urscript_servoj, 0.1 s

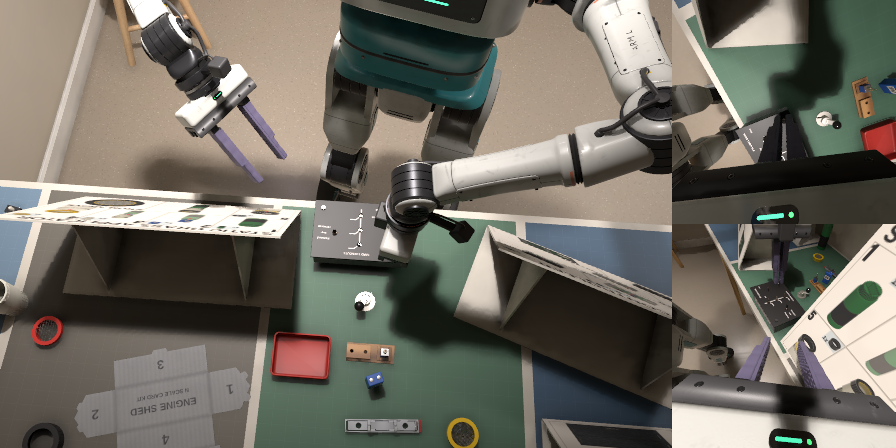R joints 69 85 -81 132 -78 42 -31, 378 -178 125, 26 64 -72, 93 -38 0, 50. L joints 107 21 -120 100 -77 65 162, 440 81 62, 0 0 -100, 100 0 0, 8. Torso joints 393. Base. Camera 785 84 1023, -35 -12 -93, -31 95 0
servoj([1.1982, 1.4876, -1.4077, 2.3012, -1.3577, 0.7362, -0.5481]) # right
rq_move(155) # right
servoj([1.8621, 0.3637, -2.0872, 1.7384, -1.3480, 1.1335, 2.8224]) # left
rq_move(240) # left
set_torso([0.393])
set_base([0.000, 0.000, 0.0000])

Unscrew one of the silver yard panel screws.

rq_move(216) # left
set_base([0.000, 0.000, -0.0003])
